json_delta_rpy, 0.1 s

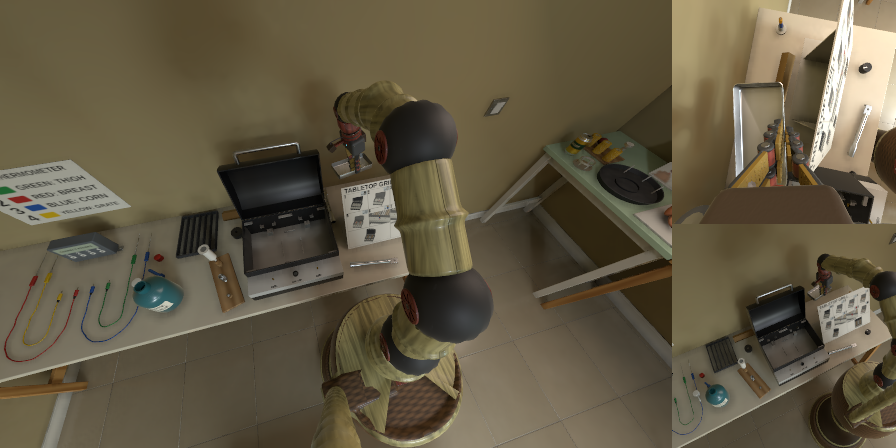R 659 -120 301, 5 -20 -98, -98 -18 -1, 2. Base. Camera 45 169 953, 50 -17 -85, -31 -95 0

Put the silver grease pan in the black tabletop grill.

{"arm": {"position": {"x": -19.5, "y": 12.7, "z": 10.3}, "rotation": {"roll": 0.2, "pitch": 0.4, "yaw": 3.9}, "grip": 0.00}}
